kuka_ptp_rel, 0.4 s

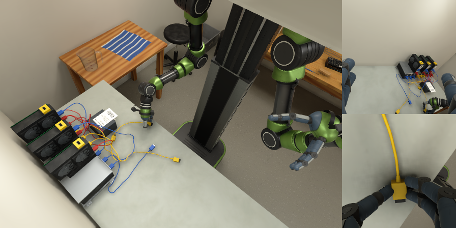R joints 11 -22 110 32 -62 132, 361 -212 877, -5 7 -100, -86 -50 0, 15, tips 0 -16 143, 12 17 145, -12 16 146. L joints 66 19 137 132 -107 100, 367 352 1426, 81 -50 -29, -40 -85 34, 126, tips 0 75 145, 12 -74 147, -12 -74 147. Torso joints 768. Base. Camera 804 247 1934, -46 -32 -83, -65 76 7

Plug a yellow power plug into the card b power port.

R: PTP_REL {A1 -0.01, A2 -0.27, A3 2.65, A4 -0.64, A5 -1.99, A6 1.41}
R: GRIP(0.3)
R: SET_thumb({thumb_x 0.0, thumb_y -1.4, thumb_z 0.9})
L: PTP_REL {A1 0.09, A2 -0.02, A3 0.01, A4 0.09, A5 -0.02, A6 0.00}
